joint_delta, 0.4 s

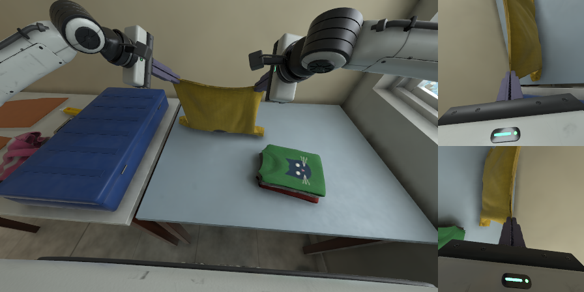R joints 106 39 -95 112 58 -68 -8, 596 -100 1079, 74 16 -65, 67 -9 74, 3. L joints 85 52 -70 100 73 -61 -54, 636 180 1079, 67 -35 -66, -67 10 -73, 3. Torso joints 349. Base. Head 3 50. Camera 147 4 1313, 64 3 -77, 5 -100 0

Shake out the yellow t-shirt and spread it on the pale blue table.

R468514491577496474562498 L474559472587507499543497 T499 E500499
